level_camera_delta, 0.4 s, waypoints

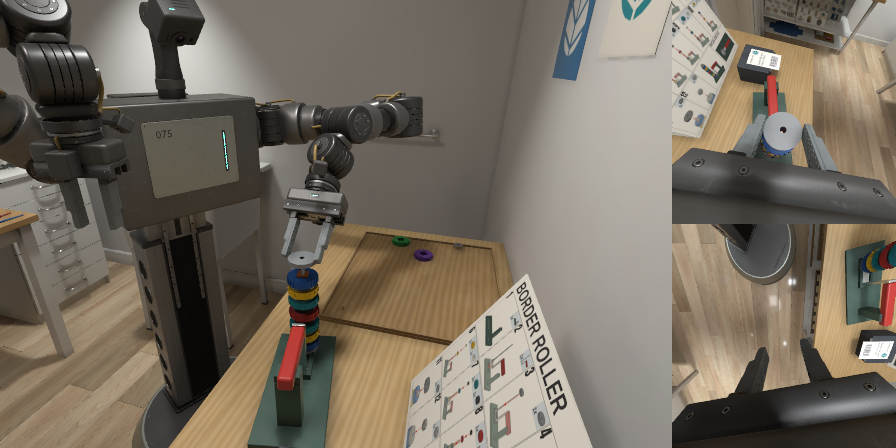R -363 224 527, 0 100 0, 100 0 -7, 45. L -57 315 595, -23 68 -69, -95 0 32, 51. Camera 1377, 0 40 92, 100 -1 0

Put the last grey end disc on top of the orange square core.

R500501501501500500500 L500516502500500500490
